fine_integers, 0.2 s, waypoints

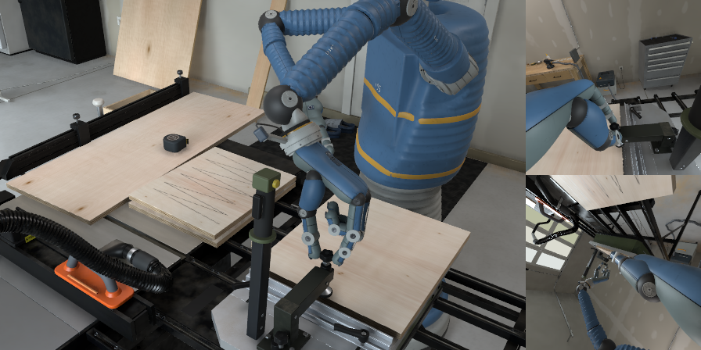R 476 273 328, 12 64 76, -1 77 -64, 43, tips 93 165 119, 46 224 161, 8 245 162, -30 231 155. L 571 920 272, 17 30 -94, 87 -49 0, 8, tips 27 -50 199, 29 -99 201, 11 -70 119, -18 -65 107. Camera 841 1773 962, -14 -85 -50, -99 15 1
47568,27258,32843,-6981,1192,-355,4331,9287,16525,11858,4630,22414,16058,800,24478,16220,-3042,23073,15513,57055,91952,27246,-25287,-14873,-4445,842,2654,-5027,19855,2885,-9928,20089,1098,-6991,11947,-1836,-6472,10673

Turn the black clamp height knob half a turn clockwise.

47576,27268,32836,-6988,1194,-354,4296,9239,16506,11864,4698,22858,15435,800,24523,16228,-3036,23099,15540,57042,92008,27185,-25288,-14874,-4438,0,2754,-5727,19555,3085,-8828,19689,1098,-6891,11447,-1836,-6472,10173
